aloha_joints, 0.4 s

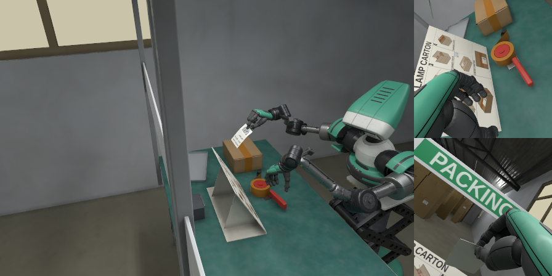R joints 81 58 -35 115 37 -55 43, 635 -221 393, 78 12 -61, 61 9 79, 0, tips 16 43 123, 17 54 124, 7 45 63, -10 43 56, -22 41 51. L joints 95 14 -33 61 75 -108 -34, 603 84 246, -9 7 -99, -24 97 9, 50, tips 15 -14 125, 21 -79 125, 4 -80 125, -13 -79 122, -28 -82 110. Torso joints 164. Base. Camera 1134 1039 1021, -20 -87 -45, -97 24 -5
[1.651, 0.243, -0.583, 1.072, 1.312, -1.879, -0.586, 0.52, 0.015, -0.014, 0.125, 0.021, -0.079, 0.125, 0.004, -0.080, 0.125, -0.013, -0.079, 0.122, -0.028, -0.082, 0.110, 1.413, 1.021, -0.616, 2.013, 0.642, -0.968, 0.746, 0.00, 0.016, 0.043, 0.123, 0.017, 0.054, 0.124, 0.007, 0.045, 0.063, -0.010, 0.043, 0.056, -0.022, 0.041, 0.051, 0.164, 0.000, 0.000, 0.000]

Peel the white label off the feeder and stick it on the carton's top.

[1.652, 0.242, -0.584, 1.075, 1.311, -1.880, -0.583, 0.53, 0.015, -0.014, 0.125, 0.021, -0.079, 0.125, 0.004, -0.080, 0.125, -0.013, -0.079, 0.122, -0.028, -0.082, 0.110, 1.411, 1.025, -0.614, 2.015, 0.644, -0.967, 0.747, 0.00, 0.017, 0.051, 0.120, 0.018, 0.044, 0.120, 0.007, 0.045, 0.063, -0.011, 0.042, 0.056, -0.021, 0.041, 0.051, 0.164, -0.007, -0.082, 0.024]
